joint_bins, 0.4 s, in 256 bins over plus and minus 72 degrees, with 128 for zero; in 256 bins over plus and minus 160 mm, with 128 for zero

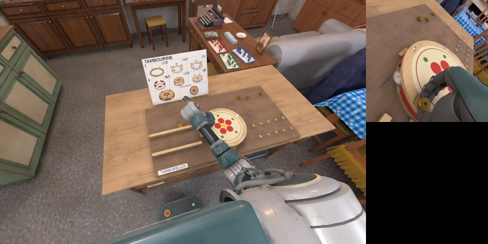R joints 14 16 -20 92 -18 -105 95, 489 -252 80, 1 1 -100, 11 -99 -1, 18, tips 15 29 125, 23 61 125, 6 63 125, -10 43 56, -22 42 51. Torso joints 855. Base. Camera 120 -22 762, 52 -14 -84, -27 -96 0

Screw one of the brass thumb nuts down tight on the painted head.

143 99 165 100 97 114 157 7 128 129 128 128 128 128 128 127 128 128 127 129 128 128 129 128 128 128 128
